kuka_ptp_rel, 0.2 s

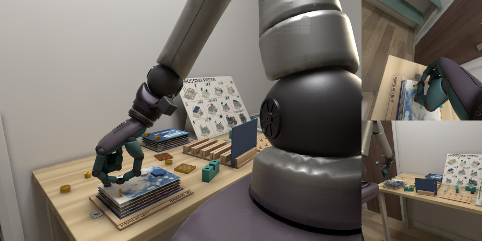R joints 38 23 37 128 49 29 -115, 394 82 71, 0 0 -100, 39 92 0, 5, tips 18 32 107, 18 59 108, 7 43 68, -10 41 61, -22 40 55. Torso joints 627. Base. Camera -23 296 298, 71 -67 -21, -69 -72 -3

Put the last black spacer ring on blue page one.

PTP_REL {A1 0.34, A2 2.60, A3 0.47, A4 0.29, A5 0.77, A6 -2.38, A7 -2.21}
GRIP(1.0)
